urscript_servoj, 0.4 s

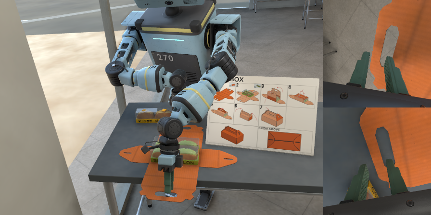R joints 92 -7 -95 97 -112 91 0, 307 121 40, 2 -1 -100, 97 26 1, 30. L joints 111 20 -123 48 -89 47 -40, 728 288 37, 40 13 -91, -88 -23 -42, 25. Torso joints 440. Base. Camera 1326 672 732, -74 -47 -47, -50 86 -9
servoj([1.6009, -0.1246, -1.6561, 1.6954, -1.9486, 1.5960, 0.0045]) # right
rq_move(186) # right
servoj([1.9324, 0.3534, -2.1482, 0.8304, -1.5566, 0.8202, -0.6899]) # left
rq_move(196) # left
set_torso([0.440])
set_base([0.000, 0.000, 0.0000])

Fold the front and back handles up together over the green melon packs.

servoj([1.5631, -0.1190, -1.6993, 1.6592, -1.9946, 1.5424, -0.0165]) # right
rq_move(196) # right
servoj([1.7986, 0.2539, -2.0848, 0.5514, -1.4885, 0.7966, -0.8687]) # left
